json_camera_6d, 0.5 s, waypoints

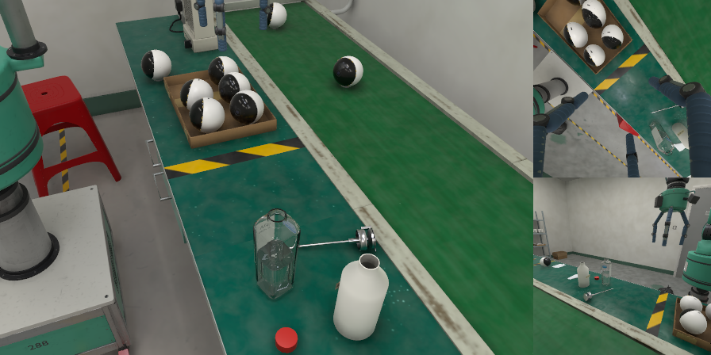R -72 -282 866, -1 75 66, 92 -25 30, 125. Camera 689, 1 -75 -66
{"arm": {"position": [-0.072, -0.282, 0.866], "rotation": [-0.388, -0.608, 0.692, 0.922, -0.251, 0.297], "gripper": 0.125}}

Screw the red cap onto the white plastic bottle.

{"arm": {"position": [-0.059, -0.315, 0.766], "rotation": [-0.692, -0.479, 0.541, 0.722, -0.454, 0.521], "gripper": 0.117}}
